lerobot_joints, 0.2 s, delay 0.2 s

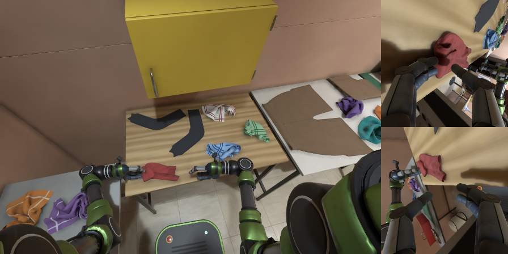R joints 16 -14 94 89 -96 80, 383 -81 867, 13 76 -64, -11 -63 -77, 46, tips 0 -32 146, 12 31 147, -12 31 147. L joints 29 8 64 79 -113 69, 451 206 817, 5 -74 -68, 5 -67 74, 25, tips 0 22 145, 12 -20 147, -12 -20 147. Torso joints 682. Base. Head -9 54. Camera 104 -10 1678, 57 -9 -81, -15 -99 0
{"right_j1.pos": 15.6, "right_j2.pos": -14.2, "right_j3.pos": 94.4, "right_j4.pos": 89.3, "right_j5.pos": -95.8, "right_j6.pos": 80.3, "right_grip.pos": 36, "right_thumb_x.pos": 0.0, "right_thumb_y.pos": -31.9, "right_thumb_z.pos": 145.6, "right_index_x.pos": 11.5, "right_index_y.pos": 31.2, "right_index_z.pos": 147.1, "right_middle_x.pos": -11.5, "right_middle_y.pos": 31.2, "right_middle_z.pos": 146.8, "left_j1.pos": 29.0, "left_j2.pos": 8.4, "left_j3.pos": 63.5, "left_j4.pos": 79.2, "left_j5.pos": -112.7, "left_j6.pos": 69.3, "left_grip.pos": 20, "left_thumb_x.pos": 0.0, "left_thumb_y.pos": 21.6, "left_thumb_z.pos": 145.4, "left_index_x.pos": 11.5, "left_index_y.pos": -20.4, "left_index_z.pos": 146.6, "left_middle_x.pos": -11.5, "left_middle_y.pos": -20.4, "left_middle_z.pos": 146.5, "t1.pos": 681.9, "forward.pos": 0.0, "left.pos": 0.0, "turn_left.pos": 0.0, "pan.pos": -8.7, "tilt.pos": 54.5}

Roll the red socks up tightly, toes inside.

{"right_j1.pos": 15.7, "right_j2.pos": -14.2, "right_j3.pos": 94.4, "right_j4.pos": 89.3, "right_j5.pos": -95.8, "right_j6.pos": 80.3, "right_grip.pos": 36, "right_thumb_x.pos": 0.0, "right_thumb_y.pos": -31.7, "right_thumb_z.pos": 145.6, "right_index_x.pos": 11.5, "right_index_y.pos": 31.8, "right_index_z.pos": 147.3, "right_middle_x.pos": -11.5, "right_middle_y.pos": 30.9, "right_middle_z.pos": 146.8, "left_j1.pos": 26.7, "left_j2.pos": 5.6, "left_j3.pos": 71.1, "left_j4.pos": 75.3, "left_j5.pos": -109.4, "left_j6.pos": 72.5, "left_grip.pos": 27, "left_thumb_x.pos": 0.0, "left_thumb_y.pos": 26.7, "left_thumb_z.pos": 145.5, "left_index_x.pos": 11.5, "left_index_y.pos": -25.7, "left_index_z.pos": 146.6, "left_middle_x.pos": -11.5, "left_middle_y.pos": -25.8, "left_middle_z.pos": 146.6, "t1.pos": 681.9, "forward.pos": 0.2, "left.pos": 0.1, "turn_left.pos": 0.0, "pan.pos": -8.7, "tilt.pos": 54.4}
